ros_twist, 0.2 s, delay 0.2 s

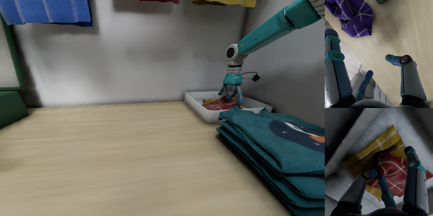R 530 -587 855, -2 -6 -100, 29 95 -7, 0, tips 0 -8 126, 75 0 122, 0 3 127, -84 0 118. L 443 291 971, 1 0 -100, 100 0 1, 44, tips 0 29 123, 96 0 108, 0 -28 123, -96 0 108. Base. Head -25 22. Camera 161 -39 1033, 84 -39 -38, -42 -91 0

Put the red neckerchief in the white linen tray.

right_twist: {linear: {x: -0.005, y: 0.004, z: 0.011}, angular: {x: 0.00, y: 0.00, z: 0.00}}
right_gripper: {position: 0.000}
right_thumb: {thumb_x: 0.000, thumb_y: 0.000, thumb_z: 0.000}
right_index: {index_x: 0.000, index_y: 0.000, index_z: 0.000}
right_middle: {middle_x: 0.000, middle_y: 0.000, middle_z: 0.000}
right_ring: {ring_x: 0.000, ring_y: 0.000, ring_z: 0.000}
left_twist: {linear: {x: 0.000, y: 0.000, z: 0.000}, angular: {x: 0.00, y: 0.00, z: 0.00}}
left_gripper: {position: 0.044}
left_thumb: {thumb_x: 0.000, thumb_y: 0.000, thumb_z: 0.000}
left_index: {index_x: 0.000, index_y: 0.000, index_z: 0.000}
left_middle: {middle_x: 0.000, middle_y: 0.000, middle_z: 0.000}
left_ring: {ring_x: 0.000, ring_y: 0.000, ring_z: 0.000}
cmd_vel: {linear: {x: 0.000, y: 0.000}, angular: {z: 0.00}}
head: {pan: 0.00, tilt: 0.00}
